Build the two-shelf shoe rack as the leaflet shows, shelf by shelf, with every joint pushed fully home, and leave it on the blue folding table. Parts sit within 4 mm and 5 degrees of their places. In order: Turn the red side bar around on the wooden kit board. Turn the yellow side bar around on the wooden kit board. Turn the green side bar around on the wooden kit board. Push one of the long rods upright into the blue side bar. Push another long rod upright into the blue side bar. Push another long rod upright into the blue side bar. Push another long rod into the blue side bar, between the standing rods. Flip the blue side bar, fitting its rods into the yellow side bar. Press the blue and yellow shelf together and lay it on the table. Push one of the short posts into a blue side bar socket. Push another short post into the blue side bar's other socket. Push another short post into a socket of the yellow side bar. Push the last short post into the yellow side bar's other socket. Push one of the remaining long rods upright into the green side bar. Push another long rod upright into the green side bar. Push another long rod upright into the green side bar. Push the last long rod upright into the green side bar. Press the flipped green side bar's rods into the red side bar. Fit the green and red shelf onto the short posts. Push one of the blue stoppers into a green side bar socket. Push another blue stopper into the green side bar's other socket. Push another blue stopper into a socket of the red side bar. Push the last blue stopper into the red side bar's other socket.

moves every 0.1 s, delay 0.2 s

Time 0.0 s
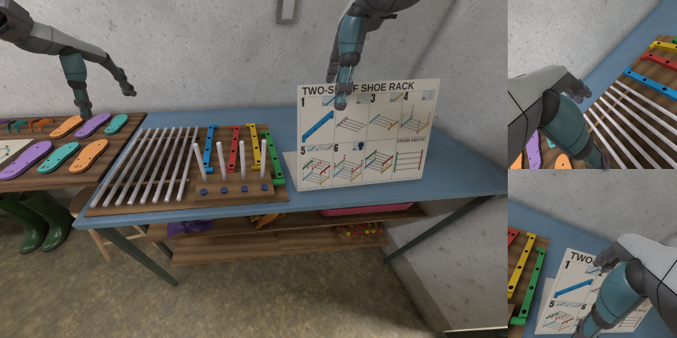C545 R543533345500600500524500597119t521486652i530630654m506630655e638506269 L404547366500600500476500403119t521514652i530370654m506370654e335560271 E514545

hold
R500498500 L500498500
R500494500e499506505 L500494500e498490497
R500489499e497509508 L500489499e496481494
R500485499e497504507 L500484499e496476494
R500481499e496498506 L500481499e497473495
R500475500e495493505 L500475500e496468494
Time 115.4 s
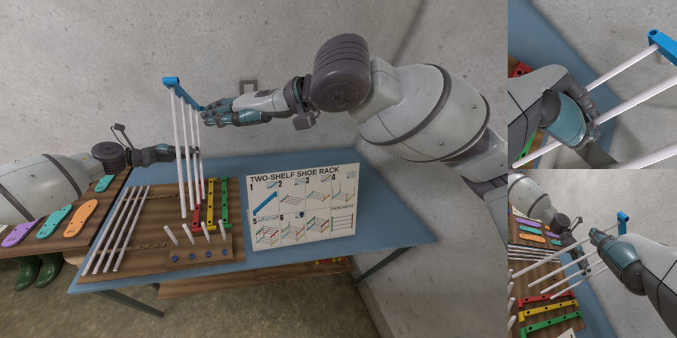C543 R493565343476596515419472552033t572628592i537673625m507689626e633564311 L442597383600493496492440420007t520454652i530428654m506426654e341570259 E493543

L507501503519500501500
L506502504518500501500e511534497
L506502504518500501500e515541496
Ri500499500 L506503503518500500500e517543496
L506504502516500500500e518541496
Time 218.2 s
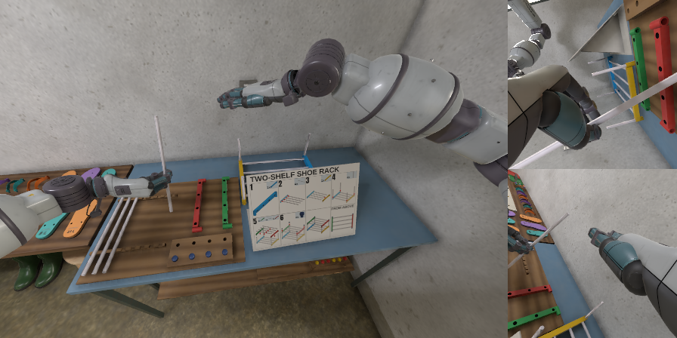C543 R497569374478596517424472559035t573628592i537677619m506690626e634554312 L418616371537528589407507536007t521455653i530428654m506427654e334571236 E493543

L543496530511510497500
L543496530511509497500
L542496530510509497500e527523542
L541497529509509498500
L536498529507506499500
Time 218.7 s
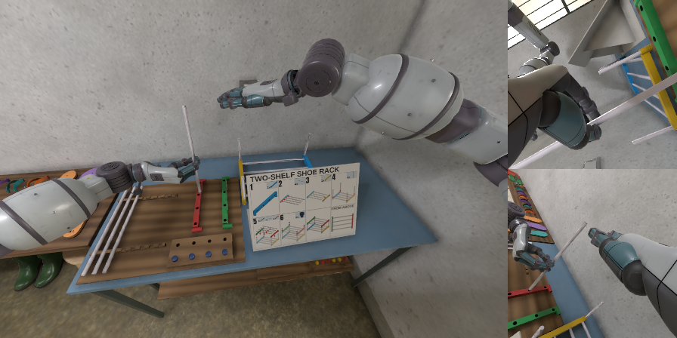C543 R497569374478596517424472559035t573628592i537677619m506690626e634554312 L442613387554508584416503554007t521455653i530428654m506427654e347587259 E493543

L530502528504504499500
L522504524
L515507518501500500500
L508510510
L503510504
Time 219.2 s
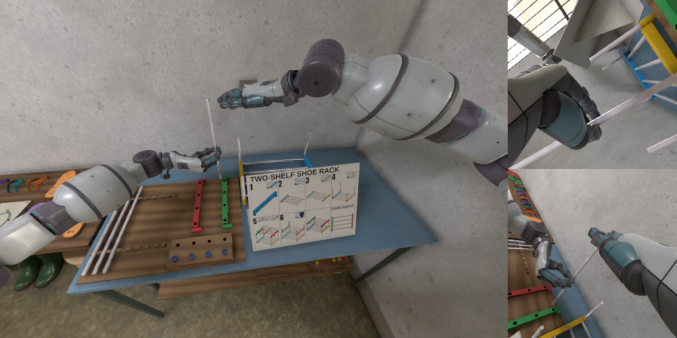C543 R497570374478596516424472559035t573628592i537677619m506690626e634554312 L459614401562500578422500562007t521455653i530428654m506427654e361594275 E493543

L501508501
L499506500
hold
hold
hold
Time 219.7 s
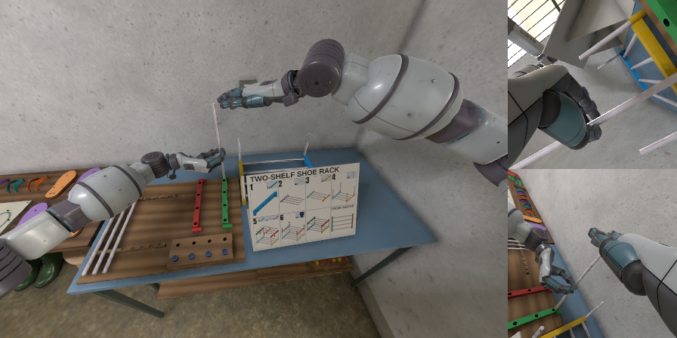C543 R497569374478596516424472559035t573628592i537677619m506690626e634554312 L460618403562499579421499562007t521455653i530428654m506427654e363596276 E493543

R492502506501500501500 L500501499
R482504513502500502500 L500502499
R469506522503500503500 L499504499t503485495i499510497
R461507529503500504500e468509523 L498504499
R458508532504500504500 L498504499
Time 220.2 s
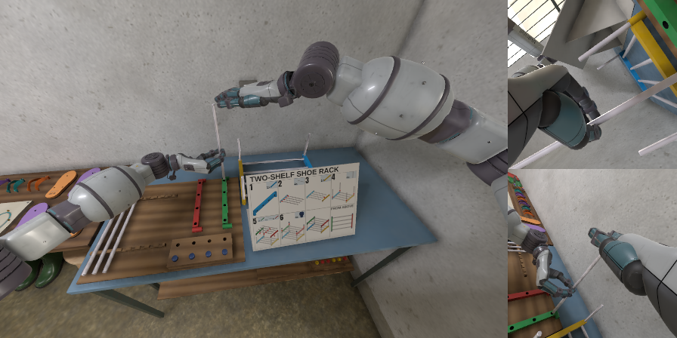C543 R492570378476595518425470559035t573628592i537677619m506690626e627557317 L460618403562499579421499562007t521455653i530428654m506427654e362596276 E493543

R458507532505500504500 L499503500
R458508531505500505500 L501503500
R458508532505500505500 L501502500
R459509532505500505500e463512516 L500502500
R461509529504500505500 L500503500
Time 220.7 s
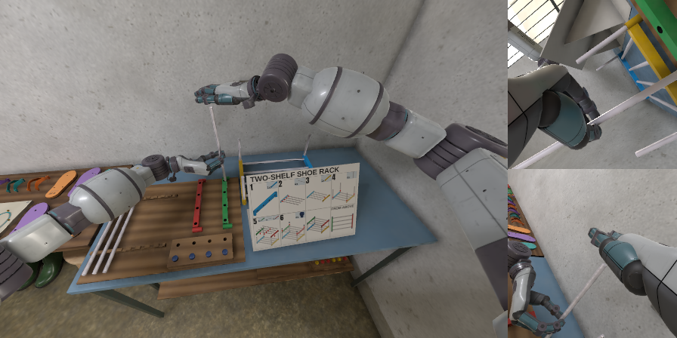C543 R469575395469592524427461556035t573628592i537677619m506690626e608563329 L460620403562499579421499562007t522455653i530428655m506427654e363597276 E493543

R472514521504501504500 L500503500
R484520512
R494519505 L501503500
R499514503501500501500 L501504500
hold
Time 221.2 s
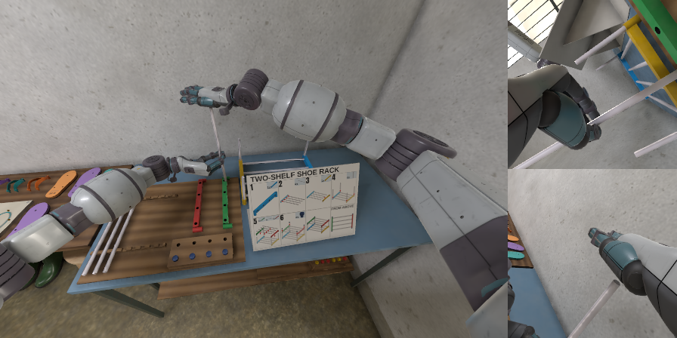C543 R454582407464589528430454555035t573628592i537677619m506690626e596570333 L460621403562499579421499562007t521455653i529428655m506427654e363598276 E493543

R500503500
hold
R500501501
hold
hold
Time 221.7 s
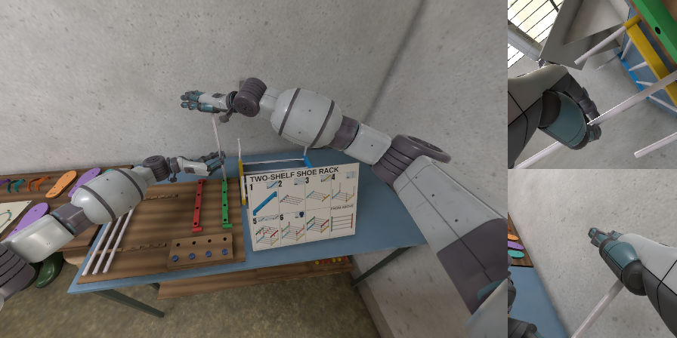C543 R454585407463588529430453554035t573628592i537677619m506690626e596572333 L460621403562499579421499562007t521455653i529428655m506427654e363598276 E493543

hold
R500500502
hold
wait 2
R500494500 L500503500
R501486499
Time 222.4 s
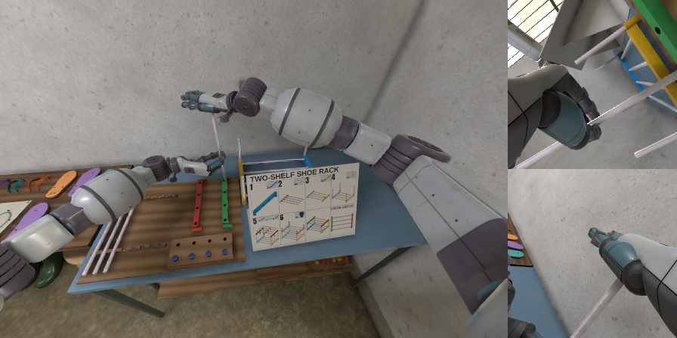C543 R454585408463588529430453554035t573628592i537677619m506690626e596572333 L460621403562499579421499562007t521455653i529428655m506427654e363598276 E493543

R508478494499500499500 L500502500
R516476488498500498500e516480499 L500501500
R527478480498500497500 L500499500
R535484473497500496500 L501497500
R539488469496500495500 L501495500
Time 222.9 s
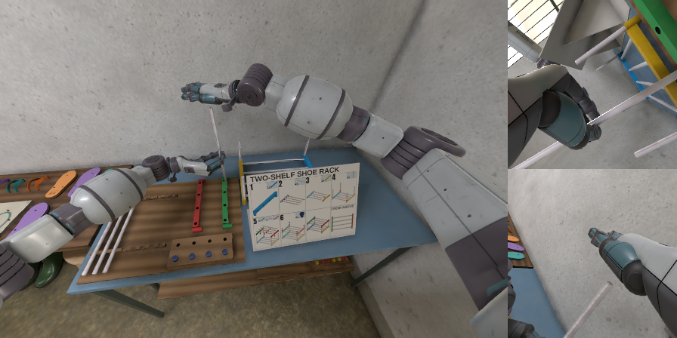C543 R461574402465590528429456555035t573628592i537677619m506690626e603564331 L460621403562499579421500562007t522455653i529428655m506427654e363597276 E493543

R540489468495499495500 L500495500
R539489468495499495500
R539489469495500495500e534482481
R538490470496500495500e532482480
R535491472496500495500e528485481
